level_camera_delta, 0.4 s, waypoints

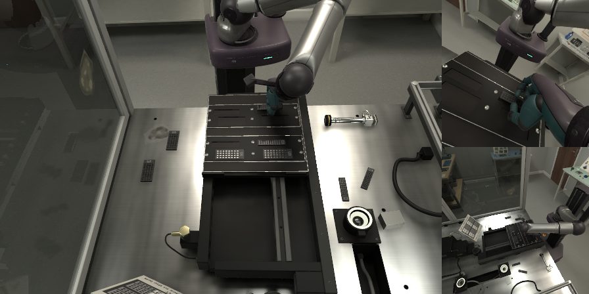R 98 760 757, -16 99 1, 4 0 100, 6, tips 18 31 107, 19 60 108, 7 45 63, -10 42 56, -22 41 51. Base. Camera 1706, -4 78 63, 100 6 0

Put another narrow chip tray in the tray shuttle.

R499506498501499508494t500507496i501492496m500499500r501499500l501500500 B501499501
